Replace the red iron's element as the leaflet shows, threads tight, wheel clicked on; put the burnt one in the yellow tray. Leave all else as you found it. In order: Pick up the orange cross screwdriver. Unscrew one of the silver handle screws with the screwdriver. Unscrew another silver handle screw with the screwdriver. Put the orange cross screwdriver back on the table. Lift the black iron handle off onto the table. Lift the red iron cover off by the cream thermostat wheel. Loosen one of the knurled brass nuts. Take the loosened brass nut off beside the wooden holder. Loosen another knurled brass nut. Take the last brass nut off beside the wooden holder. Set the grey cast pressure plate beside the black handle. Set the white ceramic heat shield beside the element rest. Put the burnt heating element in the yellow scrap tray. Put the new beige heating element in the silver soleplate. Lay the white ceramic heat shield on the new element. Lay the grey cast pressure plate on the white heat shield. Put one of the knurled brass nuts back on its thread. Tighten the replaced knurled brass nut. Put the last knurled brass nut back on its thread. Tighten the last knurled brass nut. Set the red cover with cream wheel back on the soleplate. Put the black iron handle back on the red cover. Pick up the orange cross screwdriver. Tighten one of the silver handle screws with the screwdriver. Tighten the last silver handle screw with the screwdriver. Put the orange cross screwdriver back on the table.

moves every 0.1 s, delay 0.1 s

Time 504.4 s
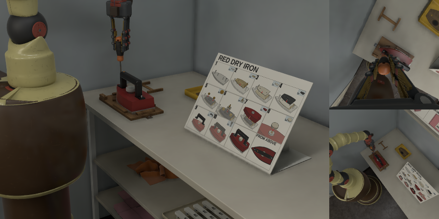C522 R457617716500600500593500462030e408480651

R499498500500444500500
R499498499500442500500
R499498498500442500500
R499498498500442500500
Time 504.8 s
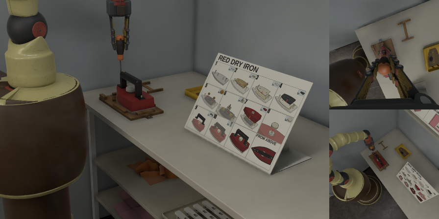C522 R457616716500600500592500538030e408480651

R499498498500442500500
R499498498500442500500
R500498498500442500500
R500498498499442500500
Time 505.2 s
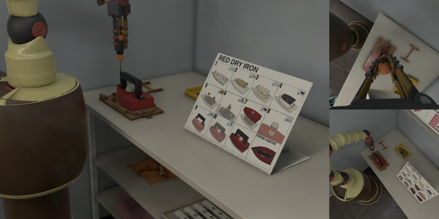C522 R456616716500600500529500596030e408480651

R500498498499442500500
R500498498500442500500
R500499497500442500500
R500499497500441500500
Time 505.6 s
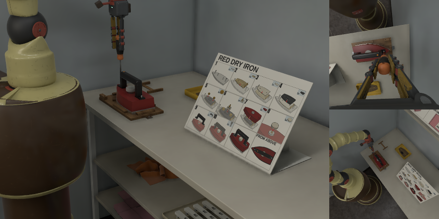C522 R456616716500600499445500584030e408480651

R500498498500441500500
R501498498500442500500
R501498498500442500500
R501498498500442500500
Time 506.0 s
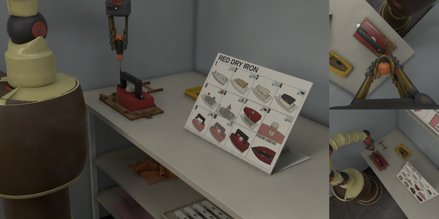C522 R456616715500600499401500510030e408480651

R501498499500442500500
R500499499500442500500
R500499499500442500500
R501500499500446500500
